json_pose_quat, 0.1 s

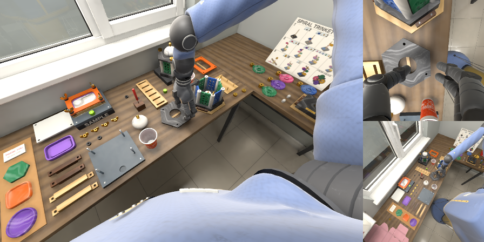R 553 -109 98, -1 0 -100, -93 -36 1, 60, tips 0 -42 177, 15 40 178, -15 41 178. Base. Camera 126 -18 649, 55 -11 -83, -19 -98 0
{"arm": {"position": [0.553, -0.109, 0.098], "rotation": [0.004, 0.826, -0.564, -0.006], "gripper": 0.060, "thumb": [0.000, -0.042, 0.177], "index": [0.015, 0.040, 0.178], "middle": [-0.015, 0.041, 0.178]}, "base": [0.000, 0.000, 0.000]}

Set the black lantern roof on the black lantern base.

{"arm": {"position": [0.549, -0.102, 0.071], "rotation": [-0.002, 0.853, -0.521, -0.005], "gripper": 0.061, "thumb": [0.000, -0.043, 0.177], "middle": [-0.015, 0.040, 0.178]}}
